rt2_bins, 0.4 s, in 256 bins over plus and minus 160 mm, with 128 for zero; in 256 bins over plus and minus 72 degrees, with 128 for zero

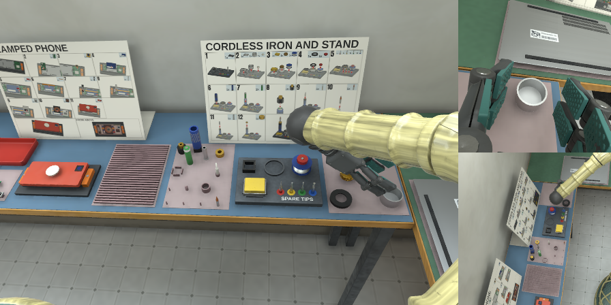R 774 -234 86, 23 -79 -57, -96 -28 -1, 59. Camera 181 -227 755, 54 39 -74, 52 -85 -7

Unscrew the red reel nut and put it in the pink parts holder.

0 119 196 137 170 138 70 121
